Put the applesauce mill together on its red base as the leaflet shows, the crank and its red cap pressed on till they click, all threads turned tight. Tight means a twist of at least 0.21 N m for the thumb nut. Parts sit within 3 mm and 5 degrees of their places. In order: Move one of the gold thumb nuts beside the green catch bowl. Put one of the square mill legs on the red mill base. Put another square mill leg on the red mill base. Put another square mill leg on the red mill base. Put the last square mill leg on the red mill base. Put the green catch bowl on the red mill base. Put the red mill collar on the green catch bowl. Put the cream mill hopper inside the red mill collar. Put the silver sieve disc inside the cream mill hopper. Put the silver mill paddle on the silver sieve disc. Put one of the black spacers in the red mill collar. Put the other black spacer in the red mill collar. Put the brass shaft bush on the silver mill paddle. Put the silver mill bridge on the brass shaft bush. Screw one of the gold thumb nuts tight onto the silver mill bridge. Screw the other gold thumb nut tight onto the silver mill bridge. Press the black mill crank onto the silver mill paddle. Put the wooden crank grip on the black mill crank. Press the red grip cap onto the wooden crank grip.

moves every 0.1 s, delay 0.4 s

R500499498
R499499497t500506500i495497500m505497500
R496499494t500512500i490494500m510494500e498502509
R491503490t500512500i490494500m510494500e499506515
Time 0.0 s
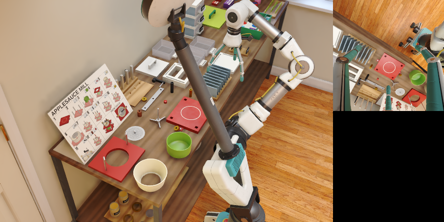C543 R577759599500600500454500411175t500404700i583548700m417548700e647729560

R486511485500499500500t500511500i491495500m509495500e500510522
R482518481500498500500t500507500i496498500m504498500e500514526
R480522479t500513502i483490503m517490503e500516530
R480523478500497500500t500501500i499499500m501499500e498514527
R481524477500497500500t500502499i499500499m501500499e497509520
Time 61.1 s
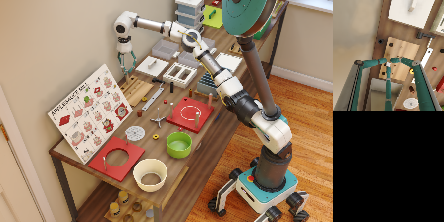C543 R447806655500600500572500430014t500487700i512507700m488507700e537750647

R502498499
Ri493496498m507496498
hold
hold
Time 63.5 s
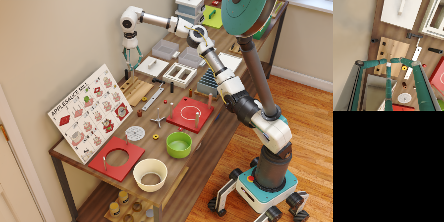C543 R457796652499600500572500430011t500488700i511506699m490506700e544745650

R565494468
R565498467
R565501466
R565504468499500499500e541509512
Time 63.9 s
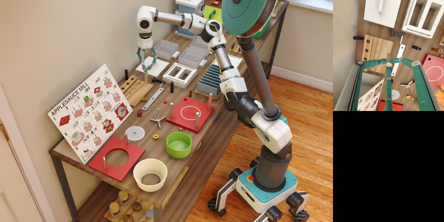C543 R478792643499600501572501430011t500488700i511506699m490507700e563742658

R565505470e538515514
R566508472e538517513
R566508475
R562509479
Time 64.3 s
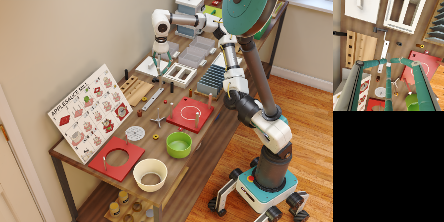C543 R498792633499600501572501430011t500488700i511506699m490507700e580741662

R553509483499499499500i492497497m507496497e530519509
R537512489e517520510
R521513494e506517509
R510510497
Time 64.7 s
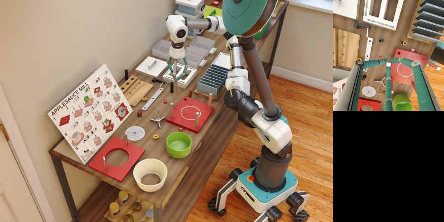C543 R518795624499600500572501430011t500488700i511506699m490507700e594745665

hold
R502501499
hold
hold
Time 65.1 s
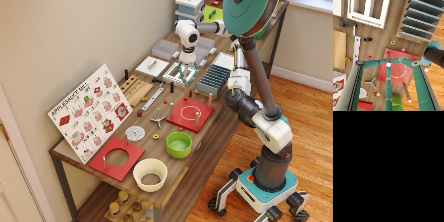C543 R529799621499600500572500431011t500488700i511507699m490506699e603751668

hold
hold
hold
hold
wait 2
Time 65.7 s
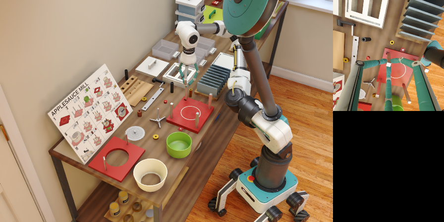C543 R530800621500600499572500431011t500488700i511507699m490506699e603752668

R500499500
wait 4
R500502500501500500500
R499505501502499500500
R499508501
R500509501
R501510500i492495497
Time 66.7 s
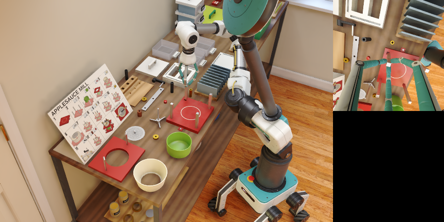C543 R529800621500600499572500431011t500488700i511507699m490506699e603752668

R502511500
R501508499
hold
hold
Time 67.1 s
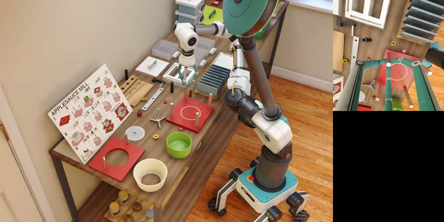C543 R529803621500600501573501432011t500488700i511507699m490506699e602752668

hold
hold
Rt500502499i496498499m504498499
Rt500501500i500500501m500500501
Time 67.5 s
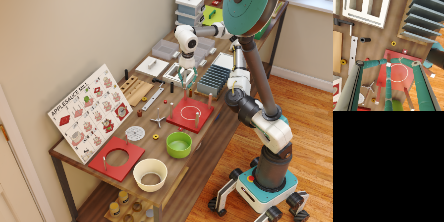C543 R529806621500600501573501432011t500488700i511507699m490506699e602753669

Rt500499500i501500500m499501500
R502499500t500498500i501501499m499501499
Rt500497500i502501499m498501499
Rt500497500i502501500m498501500
Rt500493500i506503500m494503500
Ri505503500
Ri503502500m496502500
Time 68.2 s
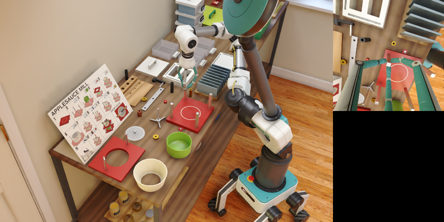C543 R529806621500600501573501432015t500487700i513507700m488507700e602753669

hold
R501493500
R501484500
R501478495500499500500t500497500i502501500m497501500
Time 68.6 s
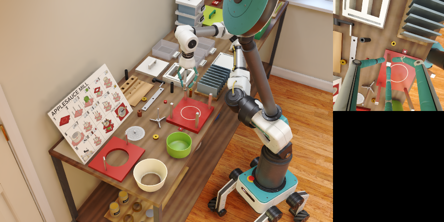C543 R529806621500600501573501432027t500480700i518510699m483510699e602753669

R502476487500497500500
R503476474500493500500t500495500i504502500m496502500
R503474459500487500500t500491500i508505500m492505500
R502474445500482500500t500496500i504502500m496503500
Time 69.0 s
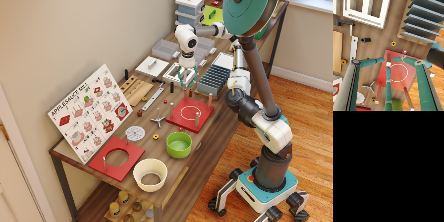C543 R529804622500600501573501432029t500479700i518511699m482511699e602752669

R500476436500478500500t500494500i507504500m494504500
R497483431499476500500t500497500i503502500m497502500
R495491430499475500500t500492500i507504500m493504500
R492499429498476499500t500497500i503501500m497502500
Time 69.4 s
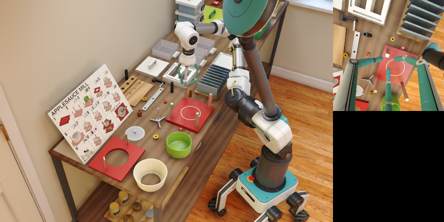C543 R529797615500600501577501436042t500472700i523514699m477513700e598748667

R489507430498476499500t500493500i506504500m494503500
R487513430498478500500t500497500i503502500m497502500
R486518432498479500500t500492500i507504500m493504500e442485465
R487521432499482500500t500489500i510506500m490506500e441488462
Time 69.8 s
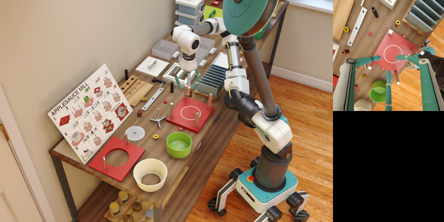C543 R528791594499600502591501458056t500465700i530517699m470517700e585738660

R487523433498484500500t500485500i514508500m486508500e438494460
R488523433498486500500t500484500i515508500m485508500e440496457
R490521432498488500500t500483500i515508500m485508500e442498453
R491520435498491500500t500487500i512507500m488507500e445502452
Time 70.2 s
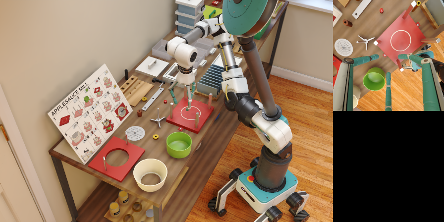C543 R524793575500600502598500479067t500460700i535520699m465520699e569729648

R493518440499493501500e448507455
R496516453499495501500e458510465
R499516470
R500513485
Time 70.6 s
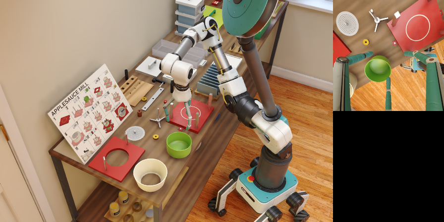C543 R519801551500600501600500498112t500437700i554531700m446531700e550726634

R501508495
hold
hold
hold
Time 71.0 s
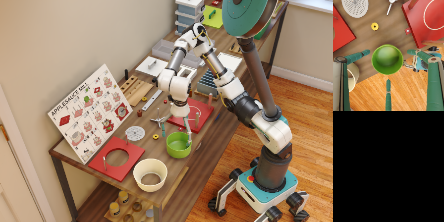C543 R517807535500600501600500505127t500430700i561535700m439535700e537727621

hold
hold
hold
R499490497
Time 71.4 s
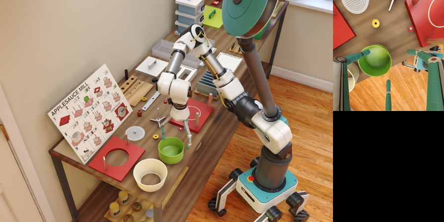C543 R517810533500600500600500505127t500430700i561535700m439535700e536728620

R496483494e492504495
R488478487e486506489
R481480480e479509482
R477492478500499499500e474513479
R478504479e475513479
R484515485
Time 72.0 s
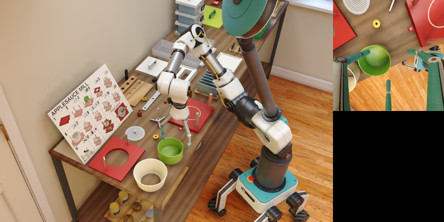C543 R516808533500600500600500505127t500430700i561535700m439535700e535727620

R491519491
R497515496
R500508498
hold
